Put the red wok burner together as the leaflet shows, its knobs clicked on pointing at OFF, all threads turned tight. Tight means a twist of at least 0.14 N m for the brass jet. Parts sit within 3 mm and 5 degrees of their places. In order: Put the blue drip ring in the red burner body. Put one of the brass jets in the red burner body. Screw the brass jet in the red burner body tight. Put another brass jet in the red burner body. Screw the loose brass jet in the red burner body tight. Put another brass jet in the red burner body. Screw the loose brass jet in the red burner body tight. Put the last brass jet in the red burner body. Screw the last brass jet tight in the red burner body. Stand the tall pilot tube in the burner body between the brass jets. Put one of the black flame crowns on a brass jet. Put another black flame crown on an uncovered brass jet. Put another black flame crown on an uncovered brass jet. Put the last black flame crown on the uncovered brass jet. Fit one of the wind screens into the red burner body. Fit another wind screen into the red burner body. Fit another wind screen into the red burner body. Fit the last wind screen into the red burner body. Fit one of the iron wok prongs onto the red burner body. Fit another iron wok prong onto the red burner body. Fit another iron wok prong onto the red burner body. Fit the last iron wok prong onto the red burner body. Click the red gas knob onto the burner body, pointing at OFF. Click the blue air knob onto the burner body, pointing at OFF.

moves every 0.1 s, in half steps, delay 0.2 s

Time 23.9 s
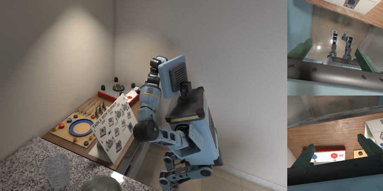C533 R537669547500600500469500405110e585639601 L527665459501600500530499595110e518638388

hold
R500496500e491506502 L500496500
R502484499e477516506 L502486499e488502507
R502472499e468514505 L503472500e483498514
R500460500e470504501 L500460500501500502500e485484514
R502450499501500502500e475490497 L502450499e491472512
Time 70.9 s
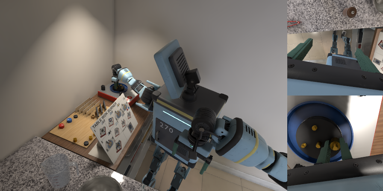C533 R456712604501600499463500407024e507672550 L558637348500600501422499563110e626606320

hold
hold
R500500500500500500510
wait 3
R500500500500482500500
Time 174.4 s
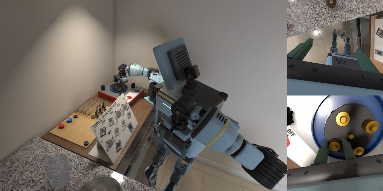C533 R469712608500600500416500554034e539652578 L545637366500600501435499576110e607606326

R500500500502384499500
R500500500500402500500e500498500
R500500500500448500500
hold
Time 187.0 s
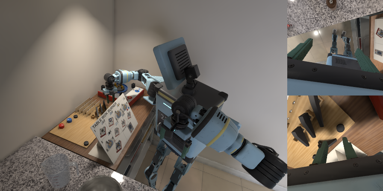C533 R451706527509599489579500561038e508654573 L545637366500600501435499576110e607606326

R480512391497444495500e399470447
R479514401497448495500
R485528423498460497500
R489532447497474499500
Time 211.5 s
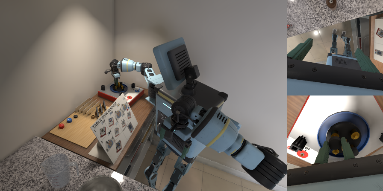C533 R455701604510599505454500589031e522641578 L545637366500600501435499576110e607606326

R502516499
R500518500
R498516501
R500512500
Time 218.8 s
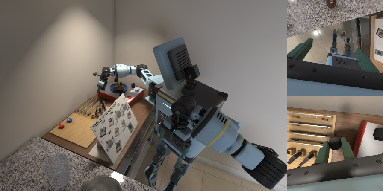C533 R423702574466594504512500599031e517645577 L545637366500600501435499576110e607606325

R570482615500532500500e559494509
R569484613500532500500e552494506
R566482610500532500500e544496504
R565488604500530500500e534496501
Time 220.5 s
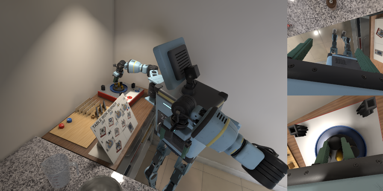C533 R450702619471594518553500585031e537646579 L545637366500600501435499576110e607606326

R500518500
R500516500
R498514501
hold
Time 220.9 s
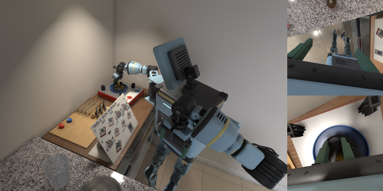C533 R450706619471594519553500585031e537647579 L545637366500600501435499576110e607606326

hold
R500500500
hold
hold
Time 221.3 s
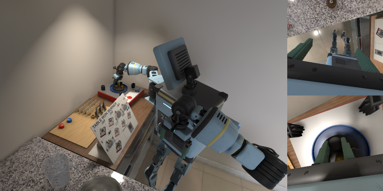C533 R450707619471594519553500585031e537648579 L545637366500600501435499576110e607606326

hold
R500500500500500500514
hold
hold
hold
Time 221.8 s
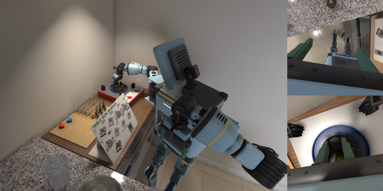C533 R450707619471594519553500585045e537648579 L545637366500600501435499576110e607606326

R500492500
R500472500
R499456488499500498500
R498448461497498495500
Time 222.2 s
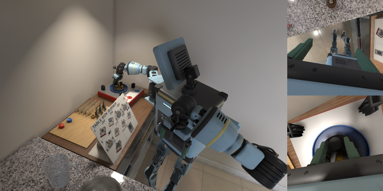C533 R450704619471594519553500585045e537646579 L545637366500600501435499576110e607606326

R495456428494496492500
R493484396492494488500e497484499
R491510379491494487500e490496499
R490522374493494486500e481496501
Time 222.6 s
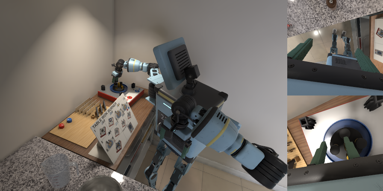C533 R449696604476596514551500586045e537641579 L545637366500600501435499576110e607606326

R492524373494492487500e473496499
R492522373492492488500e464498497
R491520371491494487500e453498495
R491520371491494487500e446500495
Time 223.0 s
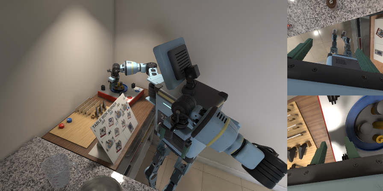C533 R447701576484598509546499589045e532640579 L545638366500600501435499576110e607606325

R492520373493494486500e437504492
R493520375493494486500e429504487
R493522375494492487500e422506480
R493520375494492487500e418508475
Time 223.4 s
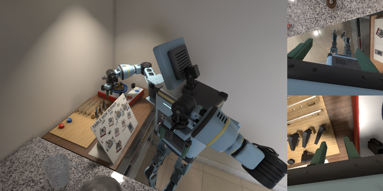C533 R445705548495600503542500591045e518640577 L545637366500600501435499576110e607606326

R492518373493494486500e414510469
R492518373493494486500
R493520375494494487500
R491518376494494487500
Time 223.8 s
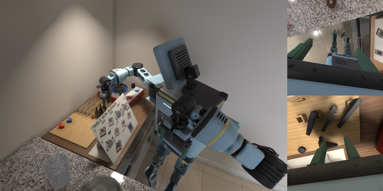C533 R443709520505600499537499593045e498642569 L545637366500600501435499576110e607606326

R491520376494492487500
R492522380494494487500
R494530398495496489500
R496546430497496492500
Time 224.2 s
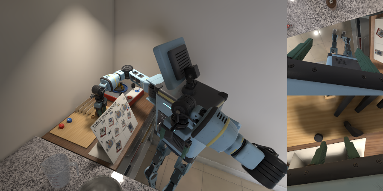C533 R441714493515599495533500595045e479645555 L545637366500600501435499576110e607606326

R499550462498496494500
R500528486
hold
hold
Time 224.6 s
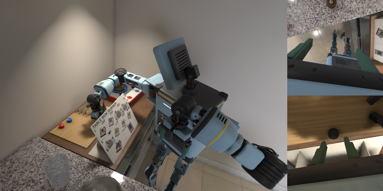C533 R441722483520598494530499595045e471648547 L545637366500600501435499576110e607606326

hold
R500522500
R500544500498500501500
R500548500
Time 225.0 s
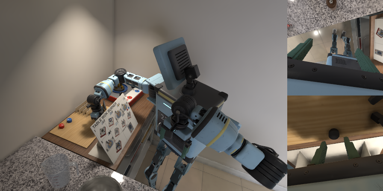C533 R441724483520598494530500595045e471648547 L545637366500600501435499576110e607606326

R500538500
R502520499
R500506500
hold
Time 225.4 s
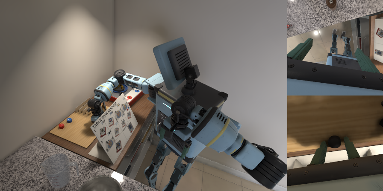C533 R441732483519598494530500595045e470650545 L545637366500600501435499576110e607606326

R500500500
R500500500500500500476
hold
hold
hold
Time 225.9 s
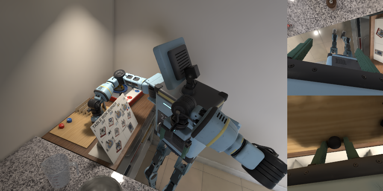C533 R441732483519598494530500595032e470650545 L545637366500600501435499576110e607606326

R501492502
R502458506
R503420515
R510406544
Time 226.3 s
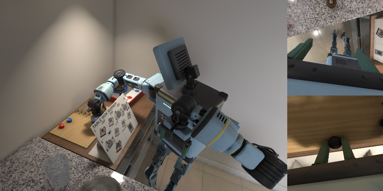C533 R441730483519598494530500595031e471649547 L545637366500600501435499576110e607606326

R517414575
R523438603
R526464618e582490568
R526478622e587496562
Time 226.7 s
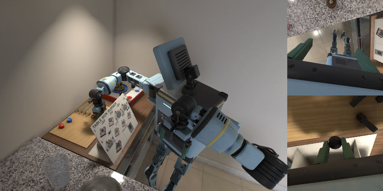C533 R444711495519598493530501595031e483643559 L545637366500600501435499576110e607606326

R526484622e585496551
R527484626e585492544
R526482625e582492536
R528484624e577492528
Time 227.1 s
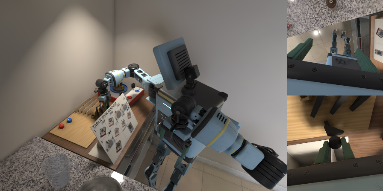C533 R450707522519598493530501595031e503642572 L545637366500600501435499576110e607606326

R528484624e572492521
R526484625e566492516
R526484625e557492513
R526484625e547492509
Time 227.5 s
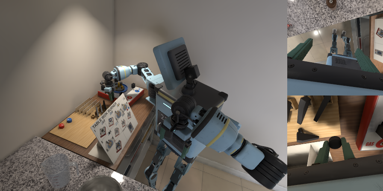C533 R456703549519598493530501595031e519640577 L545637366500600501435499576110e607606325

R528484624e538492506
R528484624e528494503
R528482624e518494502
R525484620503500501500e507494500
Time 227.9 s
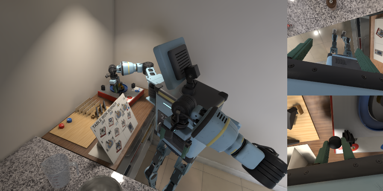C533 R462700577520598492530501595031e528639578 L545637366500600501435499576110e607606326

R525488613e497496499
R520504590e492502498
R512520564
R503518534
